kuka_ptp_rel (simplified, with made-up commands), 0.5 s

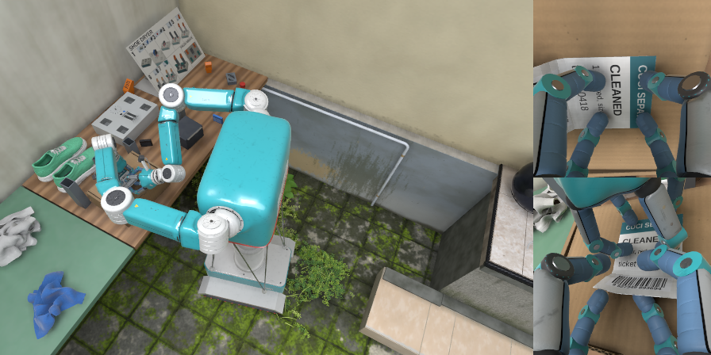R joints 99 14 -102 106 29 -89 -75, 479 44 138, 88 9 -47, -41 -37 -84, 32, tips 0 -22 123, 26 0 122, 0 23 122, -27 0 123. L joints 90 17 -76 58 -91 84 83, 545 17 116, 3 -1 -100, 90 43 2, 43, tips 0 29 123, 27 0 123, 0 -27 123, -28 0 123. Torso joints 408. Base. Camera -160 667 1314, 8 -55 -83, -98 -21 5

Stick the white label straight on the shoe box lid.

R: PTP_REL {A1 0.01, A2 -0.09, A3 0.01, A4 -0.20, A5 0.07, A6 0.10, A7 -0.08}
R: GRIP(36.2)
R: SET_index({index_x -3.1, index_y 0.0, index_z 0.2})
R: SET_ring({ring_x 2.0, ring_y 0.0, ring_z -0.3})
L: PTP_REL {A1 -0.05, A2 0.05, A3 0.02, A4 -0.05, A5 0.02, A6 -0.03, A7 -0.11}
L: GRIP(47.3)
L: SET_index({index_x 2.2, index_y 0.0, index_z 0.9})
L: SET_middle({middle_x 0.0, middle_y -1.2, middle_z 0.3})
L: SET_ring({ring_x -1.2, ring_y 0.0, ring_z 0.4})
